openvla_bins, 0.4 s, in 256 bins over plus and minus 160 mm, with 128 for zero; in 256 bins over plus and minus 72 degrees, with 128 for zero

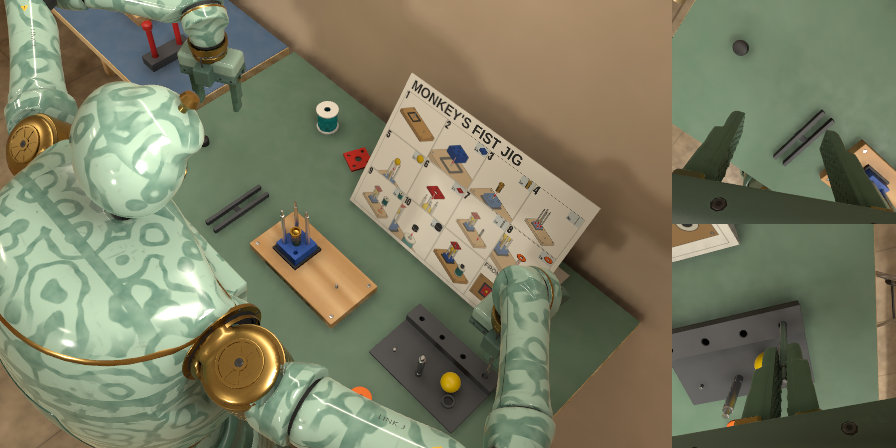R 261 216 1120, -1 57 82, 68 61 -42, 7. L -226 -240 1324, -1 56 83, 95 27 -17, 66. Base. Camera 1158, 1 -56 -83

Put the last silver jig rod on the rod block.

127 117 114 128 128 128 0 128 128 128 128 128 128 153 128 128 128
